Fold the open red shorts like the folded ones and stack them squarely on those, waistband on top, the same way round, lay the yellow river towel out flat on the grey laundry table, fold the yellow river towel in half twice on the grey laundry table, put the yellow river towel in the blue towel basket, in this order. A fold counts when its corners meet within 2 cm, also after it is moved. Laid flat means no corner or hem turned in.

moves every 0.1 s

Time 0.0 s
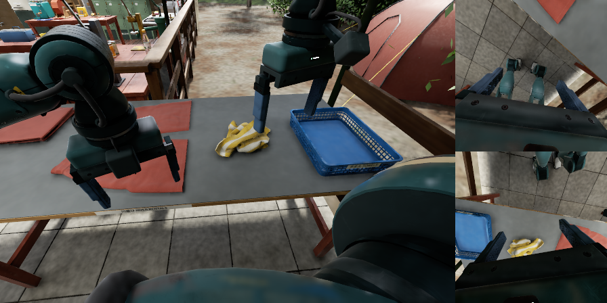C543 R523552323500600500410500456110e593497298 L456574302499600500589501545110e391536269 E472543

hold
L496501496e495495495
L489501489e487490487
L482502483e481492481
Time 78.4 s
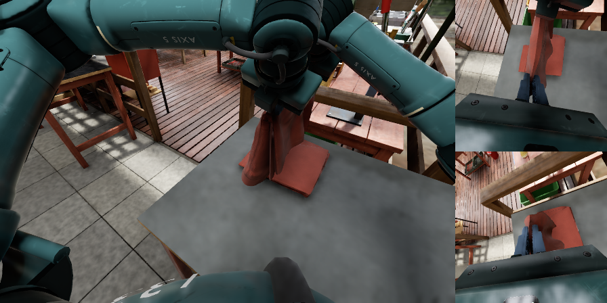C542 R550551380525572565578525443007e580543291 L521552340520577560578525442008e437514323 E515542

hold
hold
hold
hold
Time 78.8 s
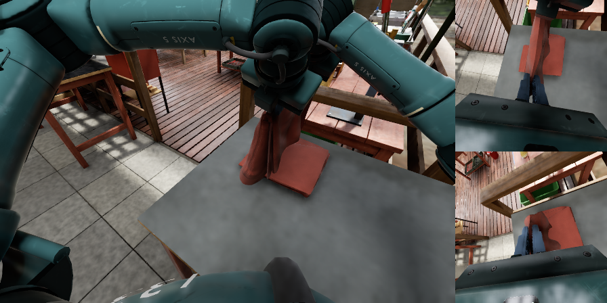C543 R550551380525572565578525443007e579543291 L521552340520577560578525442008e437514323 E515542

hold
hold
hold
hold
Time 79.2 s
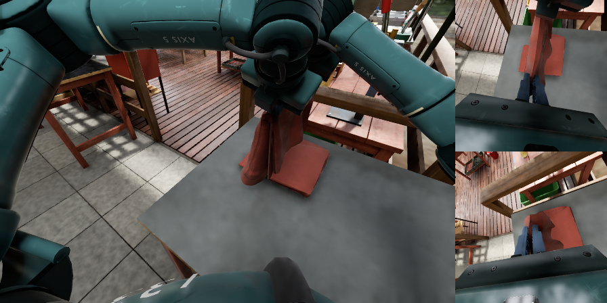C543 R550551380525572565578525443007e579543291 L521552340520577560578525442008e437514323 E515542

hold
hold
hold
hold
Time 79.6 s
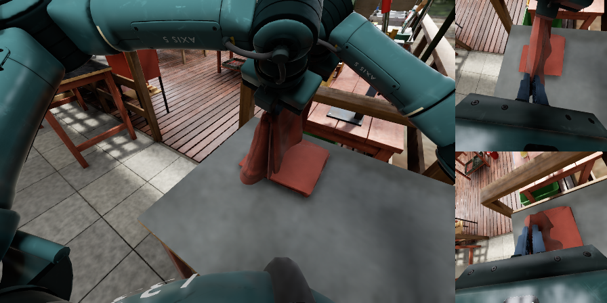C543 R550551380525572565578525443007e579543291 L521552340520577560578525442008e437514323 E515542

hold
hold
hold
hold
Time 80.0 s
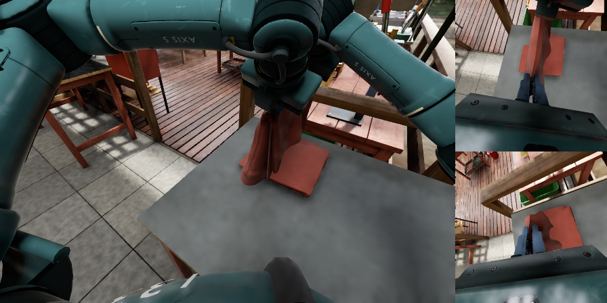C543 R550551380525572565578525443007e579543291 L521552340520577560578525442008e437514323 E515542

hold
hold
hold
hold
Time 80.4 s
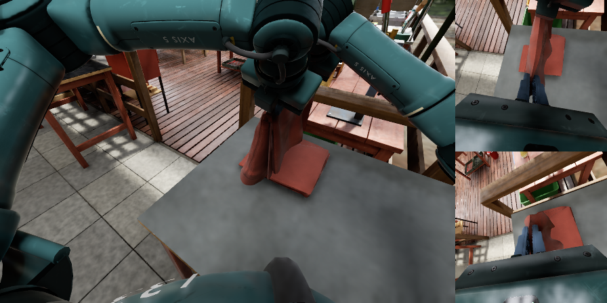C543 R550551380525572565578525443007e579543291 L521552340520577560578525442008e437514323 E515542

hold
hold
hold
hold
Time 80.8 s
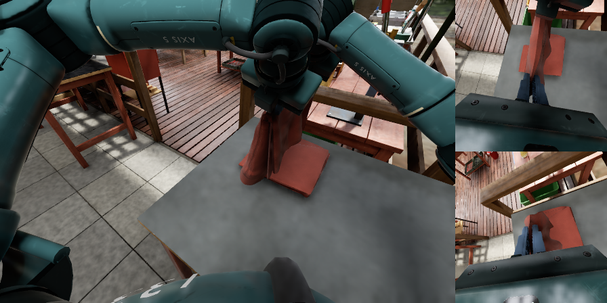C543 R550551380525572565578525443007e579543291 L521552340520577560578525442008e437514323 E515542

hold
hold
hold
R501500503501500500500 L501500503501500501500
